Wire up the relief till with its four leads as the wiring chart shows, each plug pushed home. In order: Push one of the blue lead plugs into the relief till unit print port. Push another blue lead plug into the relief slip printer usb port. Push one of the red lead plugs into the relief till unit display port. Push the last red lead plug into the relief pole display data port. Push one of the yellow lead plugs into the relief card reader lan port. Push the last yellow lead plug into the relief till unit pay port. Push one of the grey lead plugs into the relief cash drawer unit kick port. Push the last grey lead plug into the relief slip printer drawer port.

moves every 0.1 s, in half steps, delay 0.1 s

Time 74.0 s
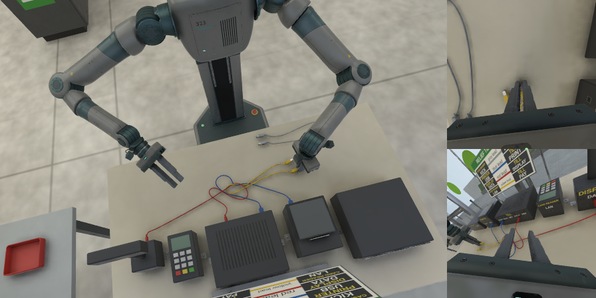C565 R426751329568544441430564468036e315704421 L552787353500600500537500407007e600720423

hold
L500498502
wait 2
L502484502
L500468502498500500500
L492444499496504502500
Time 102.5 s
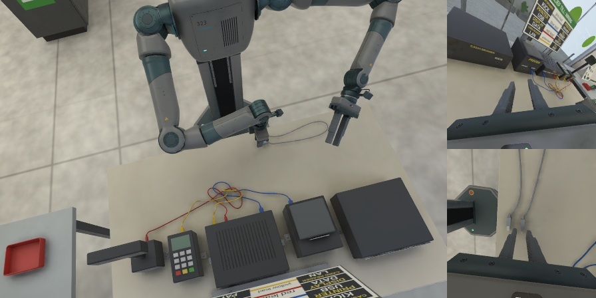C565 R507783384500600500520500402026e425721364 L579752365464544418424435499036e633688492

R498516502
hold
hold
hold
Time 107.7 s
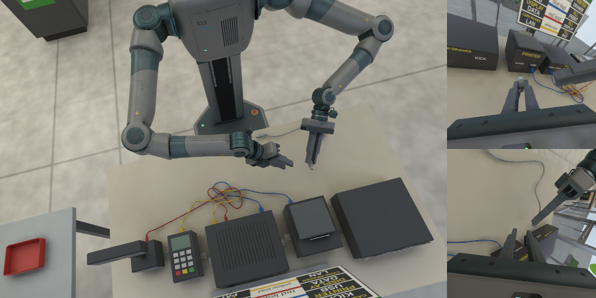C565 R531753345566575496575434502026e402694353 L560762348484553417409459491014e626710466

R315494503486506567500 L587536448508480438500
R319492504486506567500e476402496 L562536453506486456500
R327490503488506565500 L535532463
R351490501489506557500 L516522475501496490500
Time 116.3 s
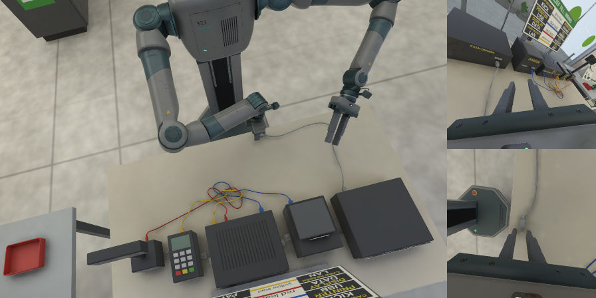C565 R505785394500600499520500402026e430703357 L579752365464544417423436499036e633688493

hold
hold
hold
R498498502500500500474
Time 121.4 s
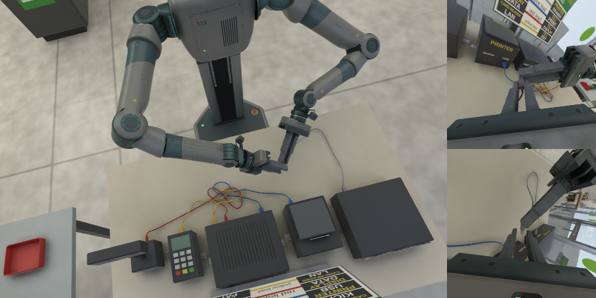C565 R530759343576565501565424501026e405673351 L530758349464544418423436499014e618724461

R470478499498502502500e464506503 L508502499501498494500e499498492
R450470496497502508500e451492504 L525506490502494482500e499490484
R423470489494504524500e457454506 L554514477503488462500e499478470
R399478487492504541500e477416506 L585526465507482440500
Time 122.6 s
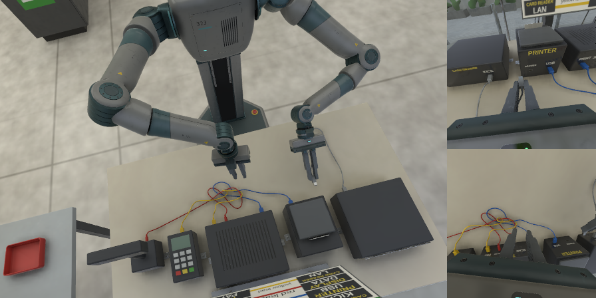C565 R485752334513598482599488502026e403642355 L561770334517557420402498478014e613722444

hold
R494500503500500504500
L498498502
hold
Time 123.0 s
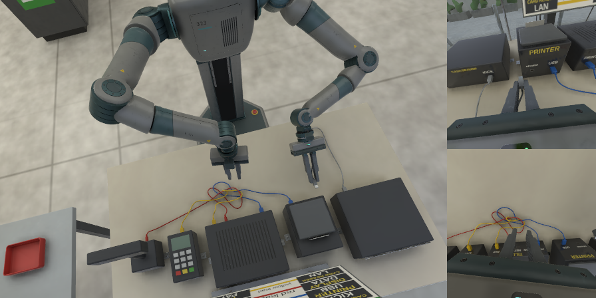C565 R481751334505598481600496501026e406640355 L561772332518557420403500477014e612723443

hold
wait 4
R498498500
hold
hold
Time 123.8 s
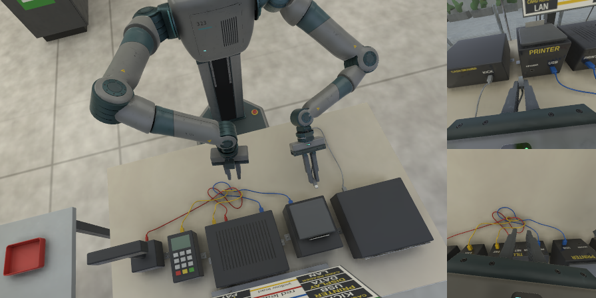C565 R481751334504598481600496502026e406640355 L561772332518557420403500477014e612723443

hold
L491502493
L483508484
L472516473
L465522465
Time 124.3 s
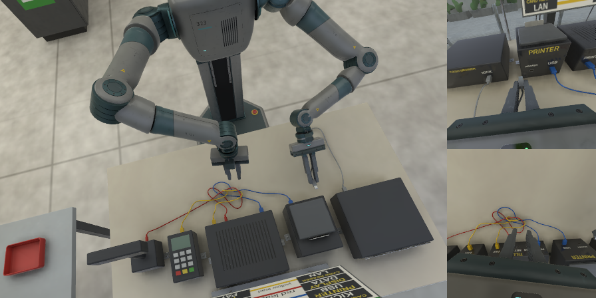C565 R481751334504598481600496502026e406640355 L561772331518557420403500477014e611724442

L462524458
L464522459
L473514467
L486506479
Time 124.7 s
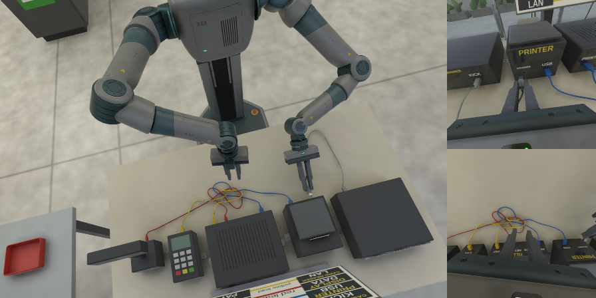C565 R481751334504598481600496502026e406640355 L555777324518557420403500477014e605728436

L495500490
L499498494
hold
hold
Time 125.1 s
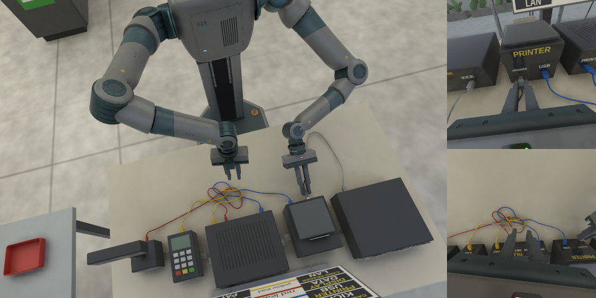C565 R481751334504598481600496502026e406640355 L553778321518557420403500477014e602729433

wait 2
L500498500
L500498498
L501500492
L501498488e497490486
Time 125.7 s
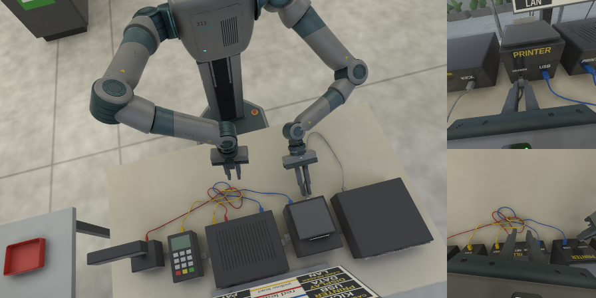C565 R481751334504598481600496502026e406640355 L553778321518557420403500477014e602729433

L503498484e497490486
L503498484
L503498484502500500500
L503498484
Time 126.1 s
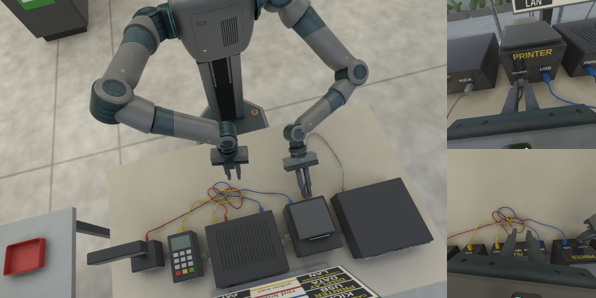C565 R481751334504598481600496502026e406640355 L554778319518557420403499478014e602728432

L503498488
L503498490
hold
hold
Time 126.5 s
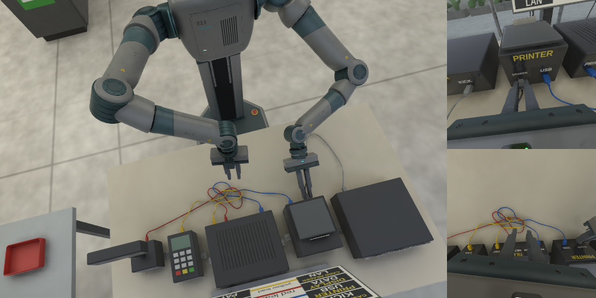C565 R481751334504598480600496502026e406640355 L554778318518558421402500478014e602727431

L503498486
L506498480
L506498480
hold
L503498488
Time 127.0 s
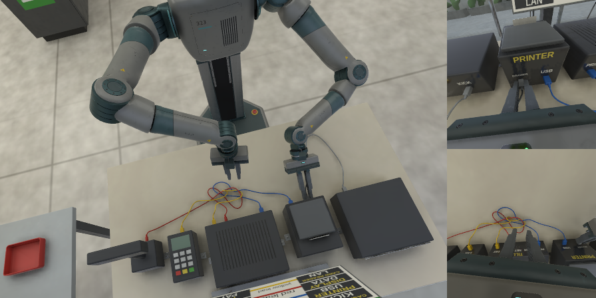C565 R481751334504598480600496502026e406641355 L554778316518558421402500478014e601727430

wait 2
L503498492
L500498498
L500498500
L500498502498500498516
L500496504
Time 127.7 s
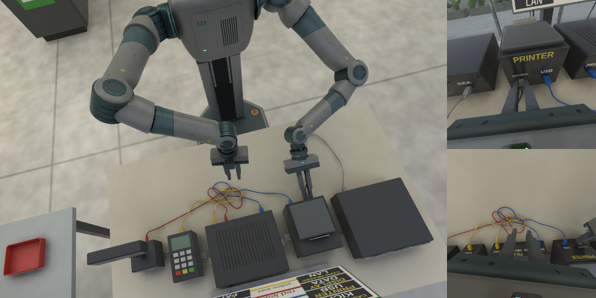C565 R481751334504598481600496502026e406641355 L554778316518558421402500478014e601727430

hold
hold
L497496506
L495490512
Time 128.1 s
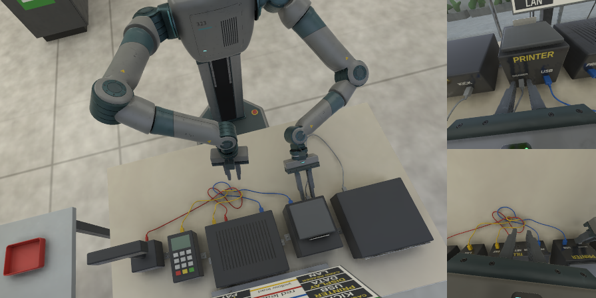C565 R481751333504598481600496502026e406640355 L554778316518558420402500478030e601727430

L494482522
L491466537
L487448553
L484426567e529476517
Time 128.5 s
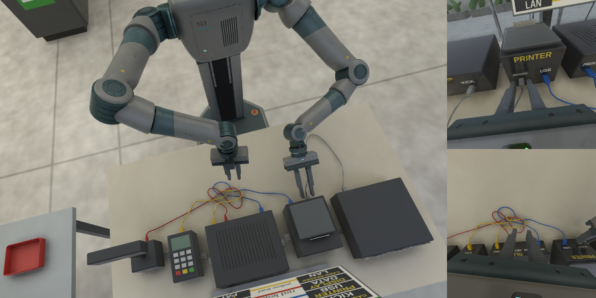C565 R481751334504598481600496502026e406640355 L554775319518558420402500478030e603727432

L481408575500500500506e531468513
L483394577e530462507
L481392573e526462502
L487406559e518466498
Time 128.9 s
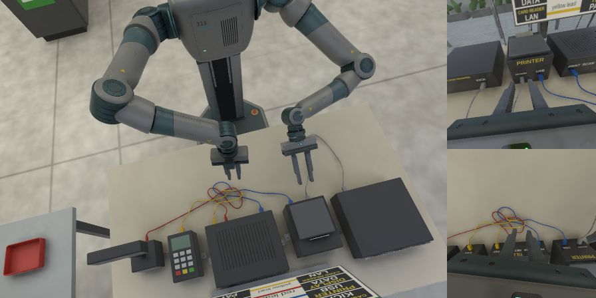C565 R481751334504598481600496502026e406640355 L551762331518557420402500478036e608722435

L488428543e512474495
L494458526
hold
hold
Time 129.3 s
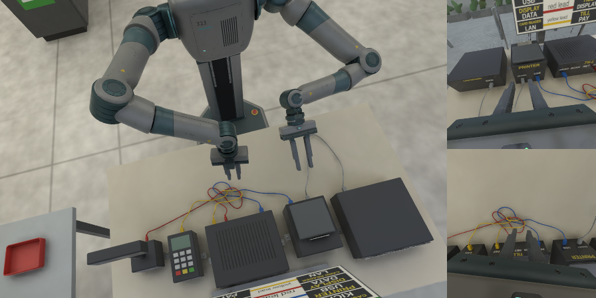C565 R481751334504598481600496502026e406640355 L549749339518558420402500478036e611717435

hold
hold
hold
hold
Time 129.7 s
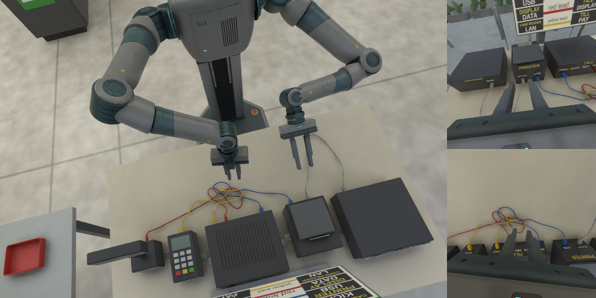C565 R481751334504598481600496502026e406640355 L549748340518558420402500478036e611717435

hold
hold
hold
hold
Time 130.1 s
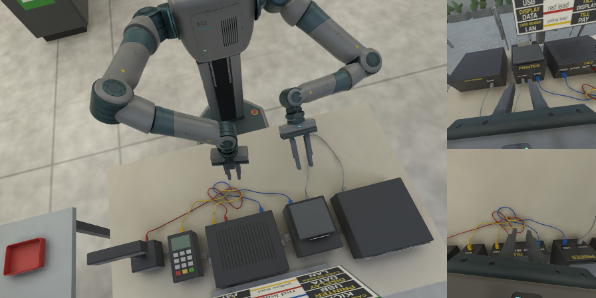C565 R481751334504598481600496502026e406640355 L549748340518558420402500478036e611717434

done
